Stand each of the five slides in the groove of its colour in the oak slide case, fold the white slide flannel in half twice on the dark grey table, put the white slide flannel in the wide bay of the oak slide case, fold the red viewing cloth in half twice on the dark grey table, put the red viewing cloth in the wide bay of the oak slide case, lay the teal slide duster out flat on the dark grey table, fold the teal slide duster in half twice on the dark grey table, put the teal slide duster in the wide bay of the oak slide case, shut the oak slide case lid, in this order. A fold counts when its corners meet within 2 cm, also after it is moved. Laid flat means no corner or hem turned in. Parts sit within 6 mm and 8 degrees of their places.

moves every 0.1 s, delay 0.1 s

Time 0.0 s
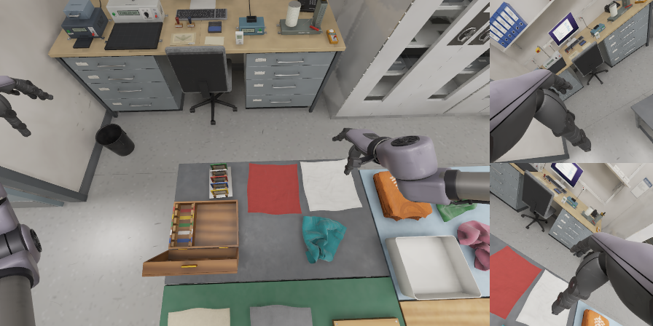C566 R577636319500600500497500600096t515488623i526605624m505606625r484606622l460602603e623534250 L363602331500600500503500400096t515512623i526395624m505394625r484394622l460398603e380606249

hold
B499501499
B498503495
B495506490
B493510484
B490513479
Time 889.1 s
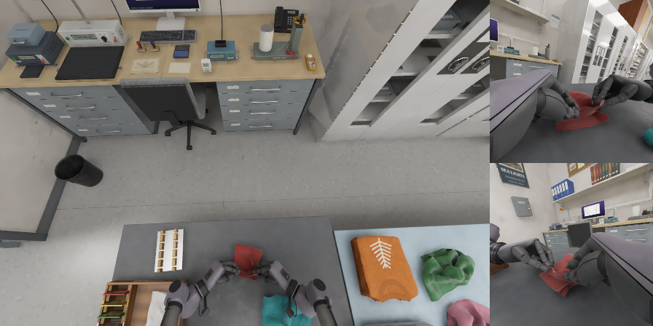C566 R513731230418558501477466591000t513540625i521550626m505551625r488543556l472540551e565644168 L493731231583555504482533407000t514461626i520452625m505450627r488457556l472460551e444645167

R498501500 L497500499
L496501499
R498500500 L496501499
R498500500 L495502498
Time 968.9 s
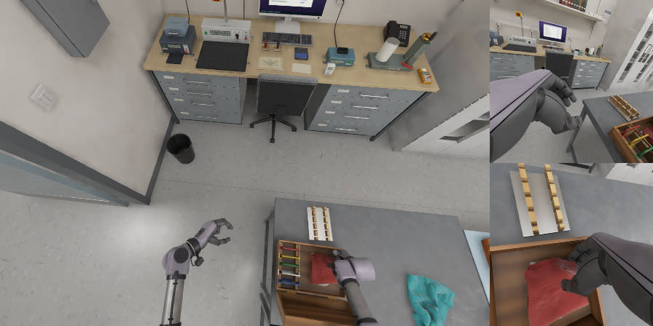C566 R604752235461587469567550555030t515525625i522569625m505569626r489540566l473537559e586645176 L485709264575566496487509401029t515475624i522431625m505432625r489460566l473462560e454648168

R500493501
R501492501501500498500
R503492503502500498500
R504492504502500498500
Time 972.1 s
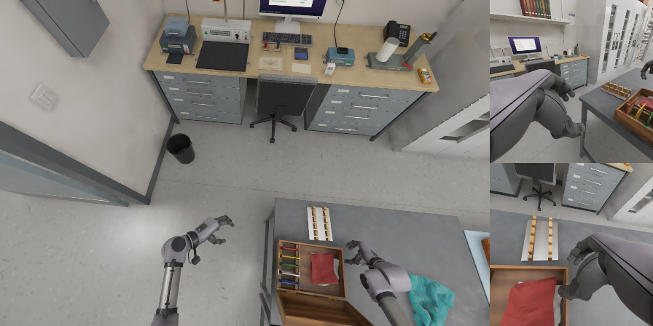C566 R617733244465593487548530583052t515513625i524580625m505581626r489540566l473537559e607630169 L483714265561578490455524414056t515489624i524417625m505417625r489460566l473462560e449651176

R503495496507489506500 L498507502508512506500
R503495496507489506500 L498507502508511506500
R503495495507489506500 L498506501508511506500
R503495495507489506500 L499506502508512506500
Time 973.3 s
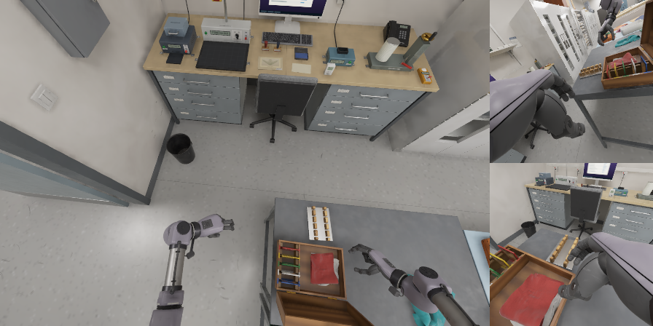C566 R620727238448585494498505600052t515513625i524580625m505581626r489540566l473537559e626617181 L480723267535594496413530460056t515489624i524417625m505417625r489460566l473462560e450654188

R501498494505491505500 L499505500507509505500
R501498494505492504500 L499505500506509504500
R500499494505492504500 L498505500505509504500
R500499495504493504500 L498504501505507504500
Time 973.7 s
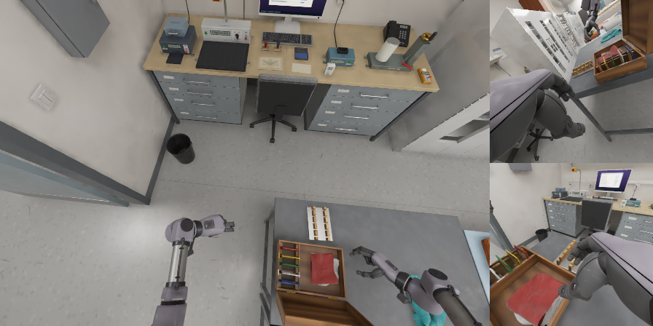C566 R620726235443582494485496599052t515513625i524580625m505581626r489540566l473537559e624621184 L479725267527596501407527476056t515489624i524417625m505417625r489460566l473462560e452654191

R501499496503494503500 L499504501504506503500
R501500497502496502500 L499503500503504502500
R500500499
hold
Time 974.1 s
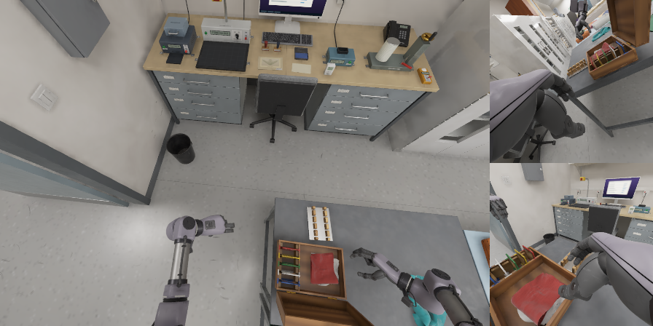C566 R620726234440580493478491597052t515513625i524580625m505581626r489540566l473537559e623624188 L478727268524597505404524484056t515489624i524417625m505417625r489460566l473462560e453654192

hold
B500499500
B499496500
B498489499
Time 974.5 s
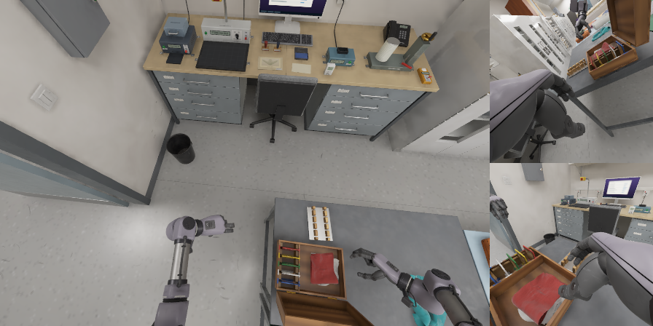C566 R620726234440580493478491597052t515513625i524580625m505581626r489540566l473537559e623624188 L478726268524597505404524484056t515489624i524417625m505417625r489460566l473462560e453654192

B496480497
B494471496
B492463496
B491456495
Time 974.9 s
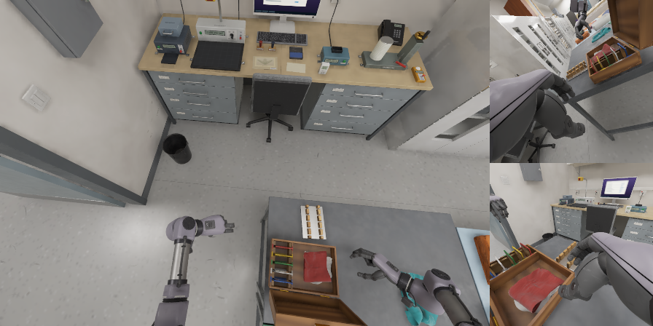C566 R617725235440580493478491597052t515513625i524580625m505581626r489540566l473537559e620623189 L475726269524597505404524484056t515489624i524417625m505417625r489460566l473462560e450653193

L501500500 B490449494
B489443494
B487438493
B486436493
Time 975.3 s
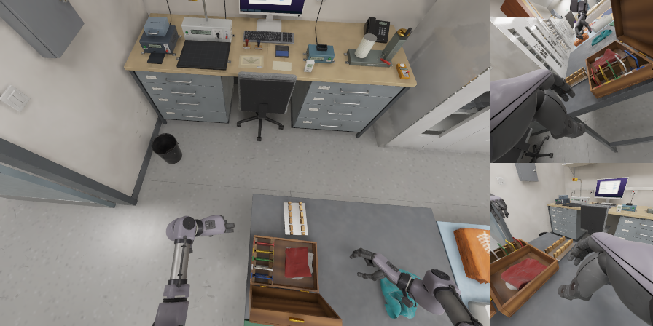C566 R619725234440580493478491597052t515513625i524580625m505581626r489540566l473537559e619622189 L478725269524597504404524484056t515489624i524417625m505417625r489460566l473462560e449653194

B486434492
B486432492
B486431492
B485431492
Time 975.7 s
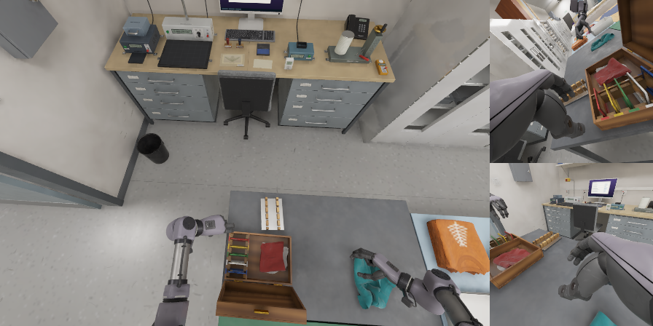C566 R617727229440580494478491597052t515513625i524580625m505581626r489540566l473537559e616625185 L476727265524597504404524484056t515489624i524417625m505417625r489460566l473462560e446655190

B486435492
B487438493
B488440494
B489445494
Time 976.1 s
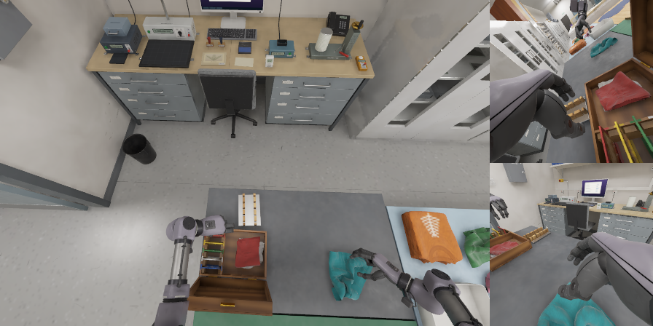C566 R620724232440579494478491597052t515513625i524580625m505581626r489540566l473537559e620622187 L479725267524597504404524484056t515489624i524417625m505417625r489460566l473462560e450652192

B490453494
B491460495
B493467496
B495474497
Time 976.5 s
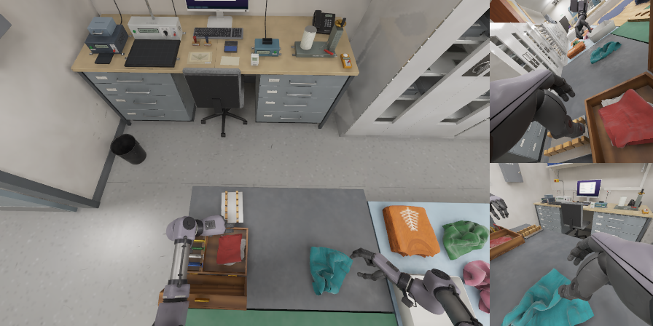C566 R618724233440580494478491597052t515513625i524580625m505581626r489540566l473537559e619622188 L477725268524597504404524484056t515489624i524417625m505417625r489460566l473462560e449653193

B497483498
B499492499
hold
hold
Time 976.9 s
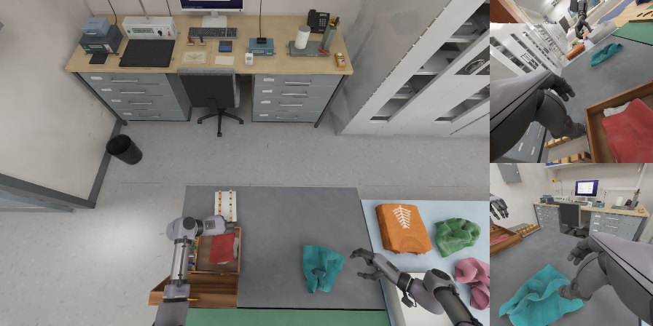C566 R613722233440580493478491597052t515513625i524580625m505581626r489540566l473537559e615620188 L471723268524597504404524484056t515489624i524417625m505417625r489460566l473462560e446650193

hold
hold
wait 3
R499500500
R498500501 B500499500
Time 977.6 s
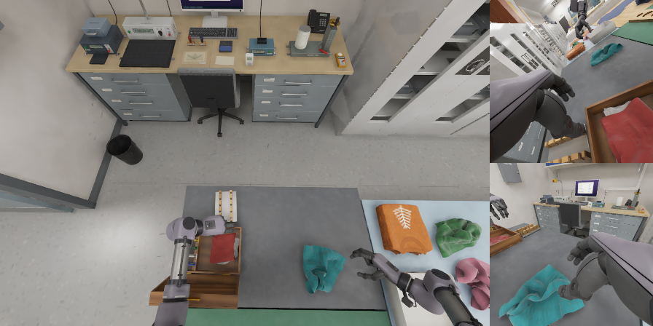C566 R613722233440580493478491597052t515513625i524580625m505581626r489540566l473537559e616620188 L471723268524597504404524484056t515489624i524417625m505417625r489460566l473462560e446650193

R497500501 B499498500
R498500500 B499497500
R497500500 B499496500
R496500501 B499496499
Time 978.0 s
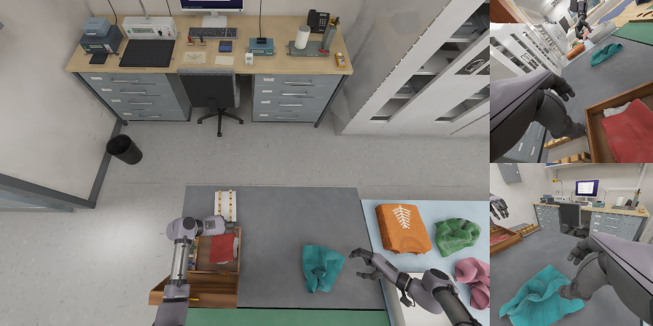C566 R612722234440580493478492597052t515513625i524580625m505581626r489540566l473537559e616620187 L471723268524597504404524484056t515489624i524417625m505417625r489460566l473462560e446650193

R495500501 B499495499
R494500501 B499495500
R494500502 B499494500
R493500502 B499493500
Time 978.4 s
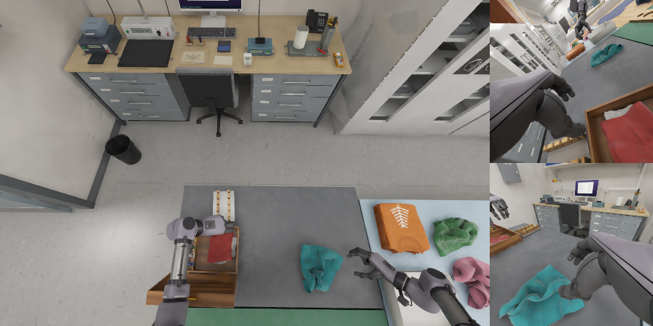C566 R612723236440580493477491597052t515513625i524580625m505581626r489540566l473537559e619621188 L474724268524597505405524483056t515489624i524417625m505417625r489460566l473462560e449652192

R492500501 B498493499
R492500502 B498492499
R491500502 B498492499
R491500503 B498491500
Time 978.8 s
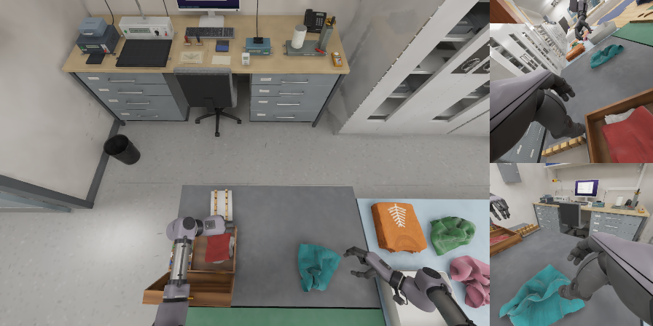C566 R612720237440580493478492597052t515513625i524580625m505581626r489540566l473537559e621616186 L477720270524597504404524484056t515489624i524417625m505417625r489460566l473462560e451648195

R490500502 B498490500
R489500502 B498490499
R489499503500499500500 B497490499
R488500503 B497489499
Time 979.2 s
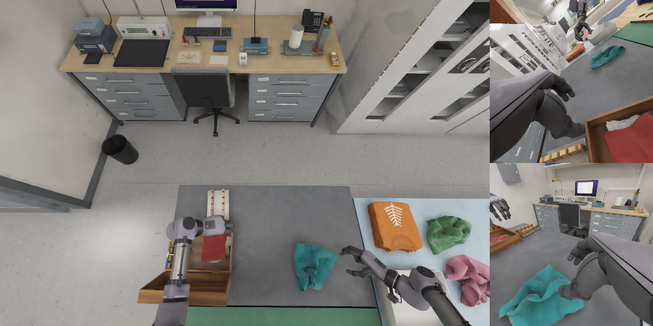C566 R606723238440580494479492597052t515513625i524580625m505581626r489540566l473537559e617620184 L475724271524597504404524485056t515489624i524417625m505417625r489460566l473462560e449651196

R488500503 B497488499
R487500504 B497487499
R487500503 B497488499
R486500502 B497487499
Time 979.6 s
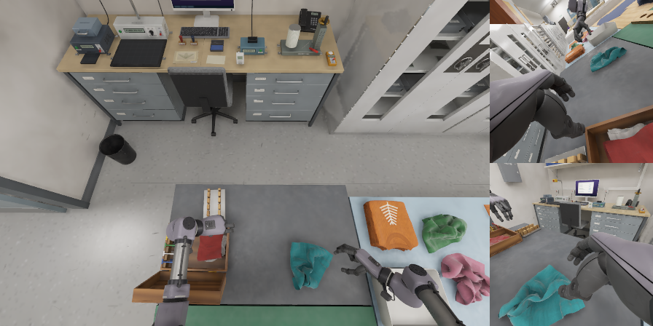C566 R599725237440580494479492597052t515513625i524580625m505581626r489540566l473537559e615621180 L475725269524597504404524486056t515489624i524417625m505417625r489460566l473462560e448653194

R486500503 B497487499
R485500504 B497486499
R485500504 B497485499
R485500503 B497485499
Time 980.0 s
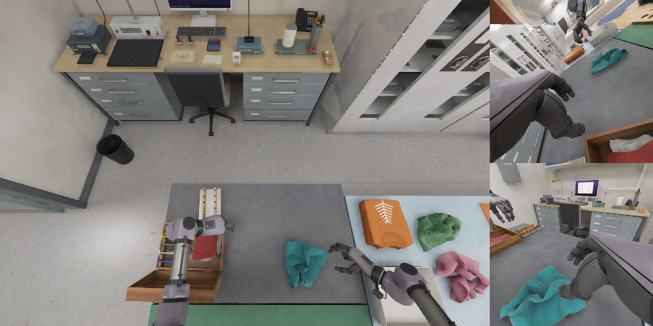C566 R601725237440580493478492597052t515513625i524580625m505581626r489540566l473537559e622623176 L482726267524597504404524484056t515489624i524417625m505417625r489460566l473462560e456653191

R484500503 B497485499
R483500503 B496485499
R483500504500499500500 B496484499
R484500504 B496484499
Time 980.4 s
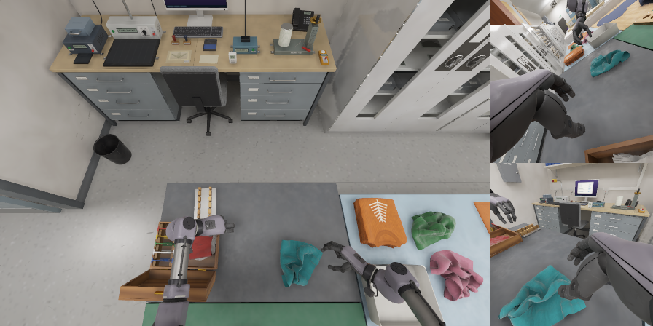C566 R586727238440580493477492597052t515513625i524580625m505581626r489540566l473537559e613626174 L475727266524597504404524484056t515489624i524417625m505417625r489460566l473462560e449655191

R483499505 B496484499
R483499504 B496484499
R482500503 B497484499
R483500504 B497483499
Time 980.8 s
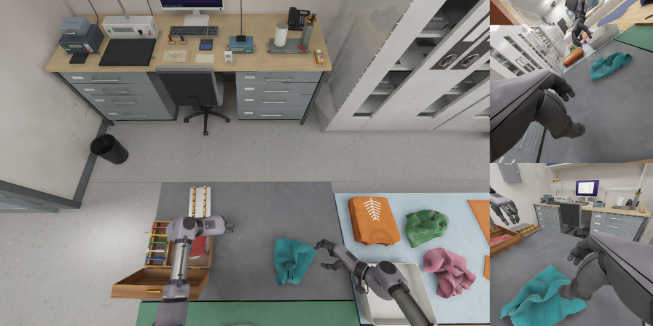C566 R581724241440580492476492597052t515513625i524580625m505581626r489540566l473537559e612625174 L477725266524597505404524483056t515489624i524417625m505417625r489460566l473462560e451653191

R482500505 B496483499
R483500504 B496483499
R481500504 B496483499
R481500504 B496482499
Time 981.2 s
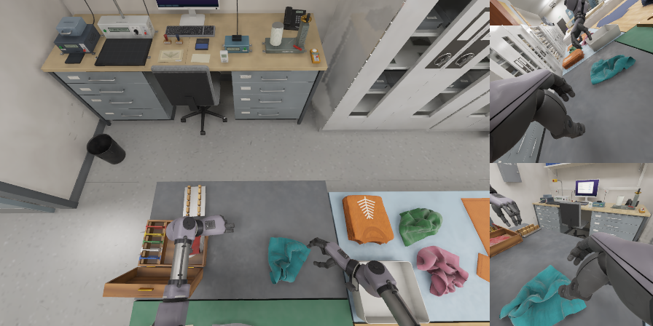C565 R573724247440580492476492597052t515513625i524580625m505581626r489540566l473537559e606628175 L476724271524597504404524484056t515489624i524417625m505417625r489460566l473462560e451652195

R482500504500499500500 B496482499
R482500504 B496483498
R482500505 B496483498
R482500504 B496483499
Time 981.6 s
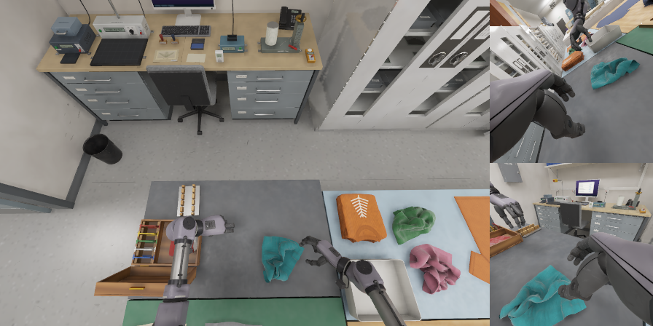C566 R566730248440580492476492597052t515513625i524580625m505581626r489540566l473537559e601637172 L478730271524597504404524485056t515489624i524417625m505417625r489460566l473462560e451658196

R483500503 B496483499
R481500504 B496483499
R481500504 B496483499
R482500504 B496483499
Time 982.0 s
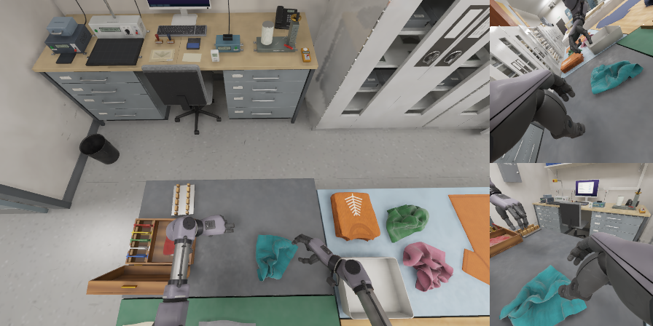C566 R556724245440579492476492597052t515513625i524580625m505581626r489540566l473537559e590635166 L476725267524597504404524485056t515489624i524417625m505417625r489460566l473462560e448653192

R483499503 B496483499
R482500504 B496483499
R483500504 B496484499
R483500504500499500500 B496484499
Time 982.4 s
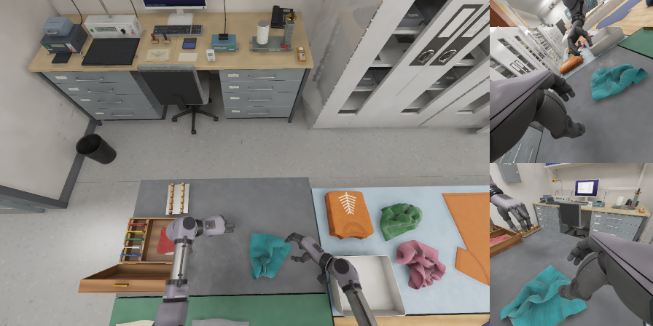C566 R550726247440580492477492597052t515513625i524580625m505581626r489540566l473537559e584640165 L478726267524597504404524485056t515489624i524417625m505417625r489460566l473462560e450654192

R483500503 B496484499
R485500503 B497485499
R484500503 B497485499
R484500504 B496485499
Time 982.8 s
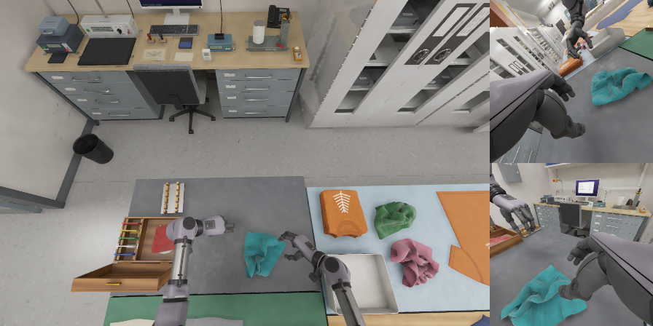C566 R543725255440579491475492597052t515513625i524580625m505581626r489540566l473537559e578641171 L478725273524597504404524485056t515489624i524417625m505417625r489460566l473462560e451653198

R485500503 B496485499
R485500503 B497486499
R486499504 B497486499
R486500503 B497487499
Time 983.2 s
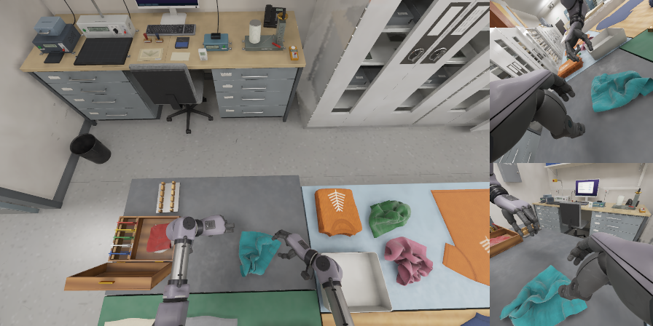C566 R539722249440579490474492596052t515513625i524580625m505581626r489540566l473537559e574640164 L479722264524597505404524483056t515489624i524417625m505417625r489460566l473462560e454650189

R486500502 B497487499
R487500502 B497488499
R487500503 B497488499
R489500502500499500500 B498489499
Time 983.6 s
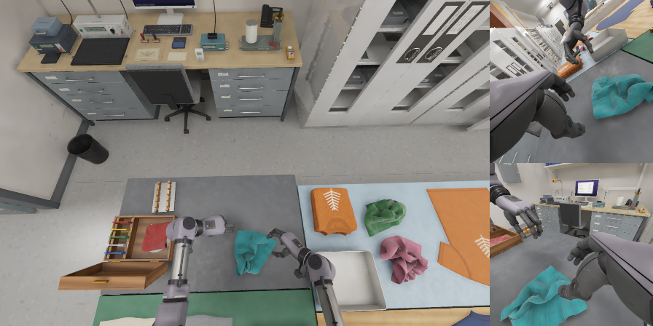C565 R529727254440579492476492597052t515513625i524580625m505581626r489540566l473537559e562647169 L476728270524597504404524485056t515489624i524417625m505417625r489460566l473462560e449655195

R488500503 B498489499
R490500502 B497490499
R489500501 B497490499
R490500501 B498490500
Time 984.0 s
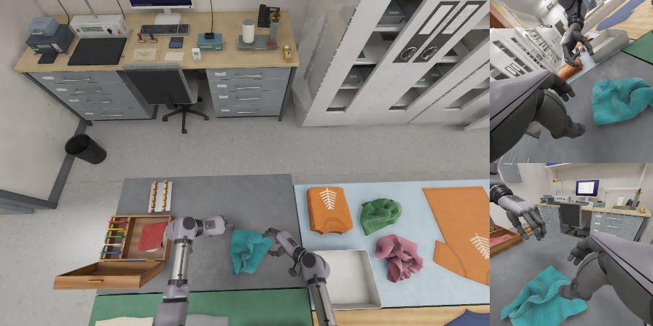C566 R523725254440579490474492596052t515513625i524580625m505581626r489540566l473537559e556645169 L475726268524597504404524484056t515489624i524417625m505417625r489460566l473462560e449653193

R491500503 B498491500
R492500503 B498492499
R491500501 B498493499
R493500501 B499493500
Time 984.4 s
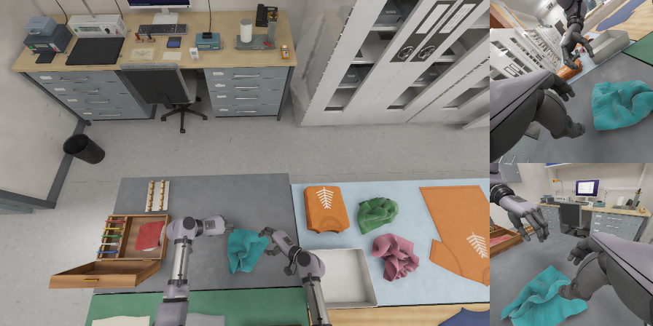C566 R520722257440579491474492596052t515513625i524580625m505581626r489540566l473537559e552643171 L475723271524597504404524485056t515489624i524417625m505417625r489460566l473462560e449650195

R494500501 B499494500
R494500502 B499494499
R494500501 B499495499
R496500501 B499496500
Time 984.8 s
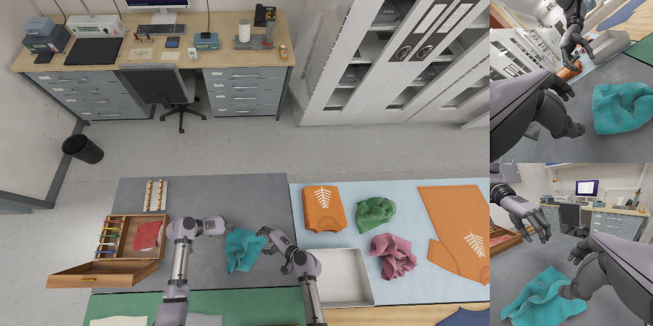C566 R517725256440579490473492596052t515513625i524580625m505581626r489540566l473537559e549645170 L475725269524597504404524484056t515489624i524417625m505417625r489460566l473462560e449653193

R496500501 B499496500
R496500500
R498500500 B499498500
R498500500 B499498500
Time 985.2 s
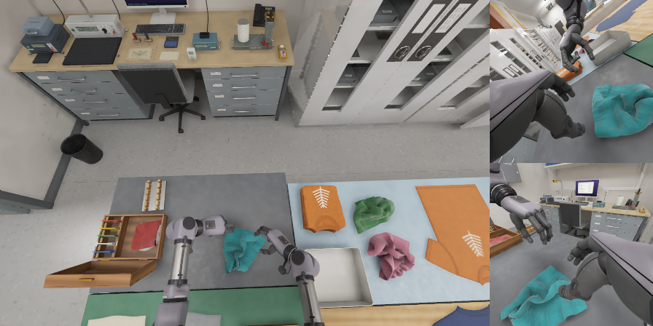C566 R513724254440579491474492596052t515513625i524580625m505581626r489540566l473537559e545645169 L473725267524597504404524484056t515489624i524417625m505417625r489460566l473462560e447652191

hold
R500500501
hold
hold
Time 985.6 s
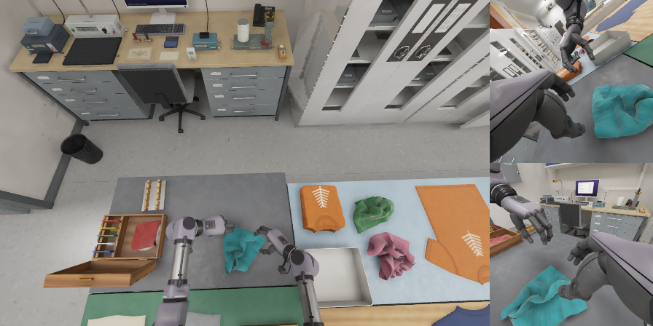C566 R513724254440579491474492596052t515513625i524580625m505581626r489540566l473537559e545645169 L473725267524597504404524484056t515489624i524417625m505417625r489460566l473462560e447652191

hold
R500501500 L500501500
R500506500e500506500 L500506500e500506500
R500514500e500515500 L500514500e500515500
R500521500e500521500 L500521500e500521500
